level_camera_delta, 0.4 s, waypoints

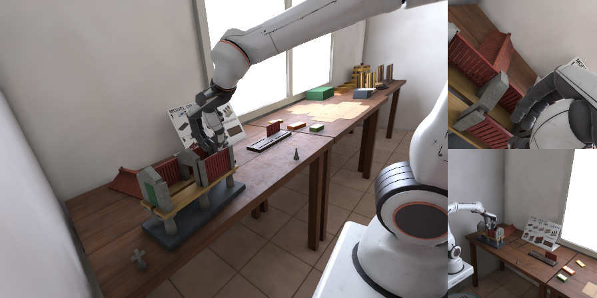R -66 239 626, 9 98 19, -75 -5 66, 21, tips 21 45 176, 34 88 178, 9 87 178, -14 58 92, -31 56 82. Base. Camera 1255, -5 38 92, 99 13 0

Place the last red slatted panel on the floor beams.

R539459538493501503500t500500500i500501500m500500500r500499502l501499502
